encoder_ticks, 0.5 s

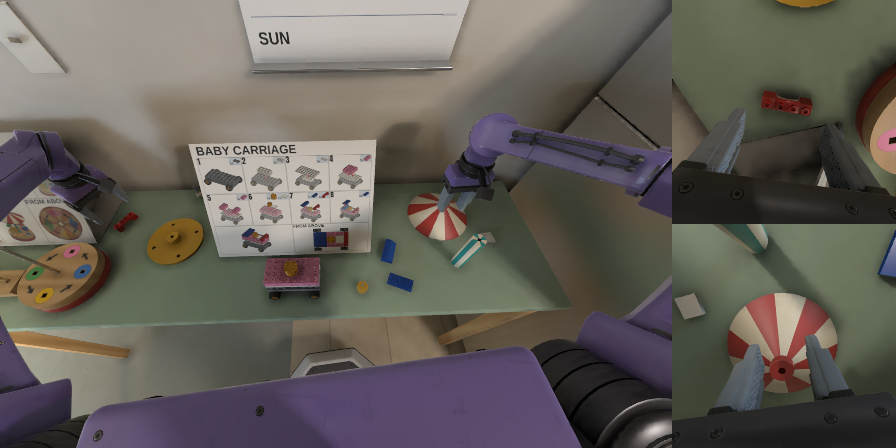R joints 130 64 38 103 -48 -90 56, 480 -363 106, -5 1 -100, 2 100 1, 44. L joints 103 47 45 43 94 83 -157, 606 565 77, 6 11 -99, -85 53 0, 76. Torso joints 693. Base. Camera 120 -9 617, 55 -7 -83, -12 -99 0
3532,2771,2485,3216,1507,1028,2690,44,3225,2587,2560,2532,3116,2987,262,76,693,0,0,2048

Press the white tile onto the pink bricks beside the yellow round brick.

3618,3030,2427,3210,1369,943,2525,44,3226,2587,2560,2533,3116,2987,262,76,693,0,0,2048
